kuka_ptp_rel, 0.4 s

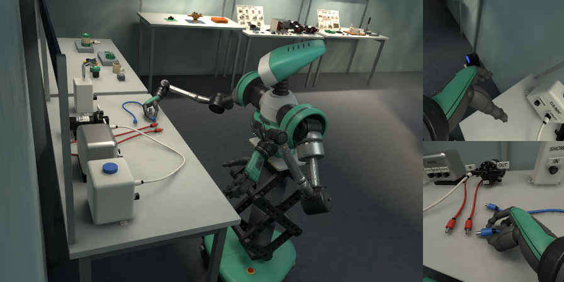R joints 18 49 26 64 89 -84 -18, 470 -525 13, 3 68 -73, 100 -5 0, 3, tips 16 33 123, 30 59 124, 7 44 65, -10 40 58, -21 40 53. L joints 18 47 23 134 39 -101 105, 480 373 227, 67 -42 -61, -33 -91 26, 96, tips 15 12 123, 21 -106 124, 4 -106 125, -13 -107 122, -28 -104 102. Torso joints 234. Base. Camera 1034 1265 918, -42 -78 -47, -91 40 13

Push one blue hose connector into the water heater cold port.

R: PTP_REL {A1 0.00, A2 1.75, A3 1.24, A4 3.58, A5 0.53, A6 -1.84, A7 4.35}
R: GRIP(0.0)
R: SET_thumb({thumb_x -2.0, thumb_y -14.4, thumb_z 7.6})
R: SET_index({index_x -2.7, index_y 14.4, index_z 7.8})
R: SET_middle({middle_x 0.0, middle_y 1.0, middle_z -1.6})
R: SET_ring({ring_x 0.2, ring_y 0.9, ring_z -2.3})
R: SET_little({little_x -0.4, little_y 1.0, little_z -1.4})
L: PTP_REL {A1 -0.07, A2 -0.04, A3 0.08, A4 -0.01, A5 0.01, A6 0.04, A7 -0.06}
